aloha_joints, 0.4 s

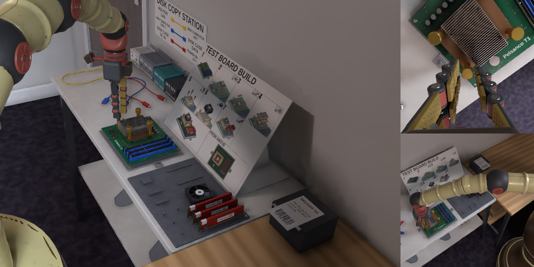R joints -46 65 13 43 0 60 89, 591 591 79, -1 0 -100, -69 -73 0, 23. Torso joints 265. Camera 42 -562 830, 51 67 -55, 81 -58 4
[-0.809, 1.127, 0.228, 0.743, 0.008, 1.039, 1.562, 0.17, 0.265]

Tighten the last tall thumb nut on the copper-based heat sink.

[-0.808, 1.131, 0.225, 0.738, 0.007, 1.044, 0.551, 0.17, 0.265]
